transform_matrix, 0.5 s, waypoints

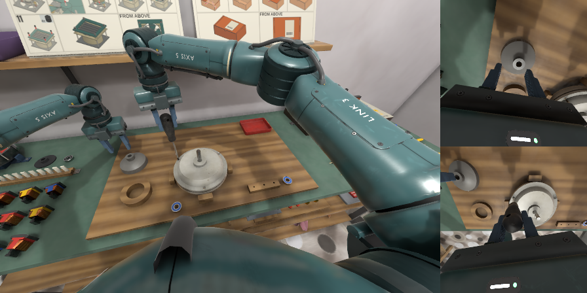R 516 61 243, 0 0 -100, 23 -97 0, 33. L 584 273 120, 1 0 -100, 9 -100 0, 50. Base. Camera 109 -18 518, 70 -16 -70, -22 -98 0
right matrix: 0.974 0.225 0.000 0.516 0.225 -0.974 0.001 0.061 0.000 -0.001 -1.000 0.243; gripper: 0.033
left matrix: 0.996 0.089 0.009 0.584 0.089 -0.996 -0.004 0.273 0.009 0.005 -1.000 0.120; gripper: 0.050
base: 0.000 0.000 0.000

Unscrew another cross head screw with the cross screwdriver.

right matrix: 0.960 0.281 0.001 0.516 0.281 -0.960 0.001 0.061 0.001 -0.001 -1.000 0.246; gripper: 0.024
left matrix: 0.996 0.090 0.002 0.584 0.090 -0.996 -0.003 0.273 0.001 0.003 -1.000 0.119
